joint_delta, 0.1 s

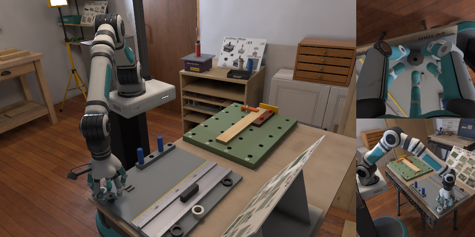R joints 44 40 89 0 52 -161, 492 -413 911, 0 0 -100, -46 89 0, 45, tips 0 -31 146, 29 -9 147, 18 25 146, -18 25 147, -29 -9 147. Torso joints 670. Base. Camera 1155 -700 1523, -65 60 -46, 70 72 -5

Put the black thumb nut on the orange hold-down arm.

R500512502500485500500t500501500i500500500m500500500r500500500l500500500
